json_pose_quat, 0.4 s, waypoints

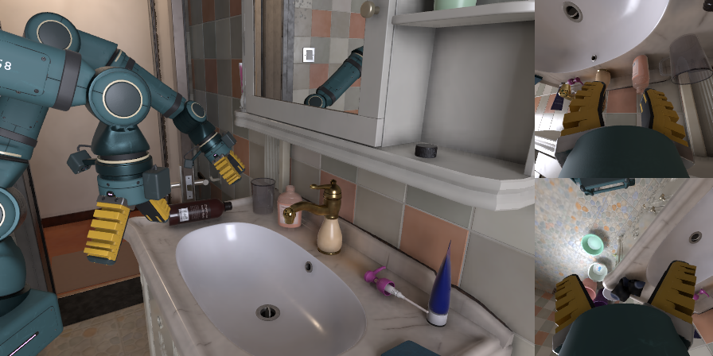R 458 80 241, 0 0 -100, 0 100 0, 87. L 425 587 180, 60 15 -79, -17 98 5, 48. Camera 756 -312 481, -25 92 -31, 96 26 0
{"right": {"position": [0.458, 0.080, 0.241], "rotation": [0.000, 0.000, 1.000, 0.000], "gripper": 0.087}, "left": {"position": [0.425, 0.587, 0.180], "rotation": [0.321, -0.072, 0.943, 0.054], "gripper": 0.048}}

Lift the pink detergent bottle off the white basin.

{"left": {"position": [0.525, 0.673, 0.130], "rotation": [0.534, -0.109, 0.836, 0.067], "gripper": 0.046}}
